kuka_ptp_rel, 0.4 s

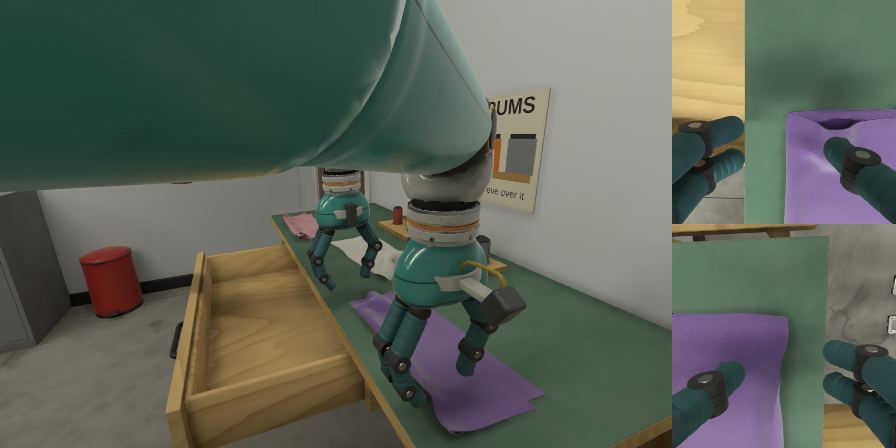R joints 107 40 -90 58 -77 80 39, 625 -138 922, 3 0 -100, -100 -1 -3, 49, tips 0 -34 145, 12 32 147, -12 33 147. L joints 94 32 -57 55 -105 96 41, 624 112 923, 2 1 -100, 100 1 2, 50, tips 0 34 145, 12 -33 146, -12 -33 146. Torso joints 452. Base. Camera 449 -355 1160, 31 91 -28, 94 -33 -5

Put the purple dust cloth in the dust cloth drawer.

R: PTP_REL {A1 -0.07, A2 -0.91, A3 0.09, A4 -1.99, A5 0.12, A6 0.25, A7 -1.07}
R: GRIP(49.5)
L: PTP_REL {A1 1.79, A2 -3.30, A3 -0.63, A4 -6.31, A5 -0.54, A6 -1.09, A7 -2.43}
L: GRIP(50.2)
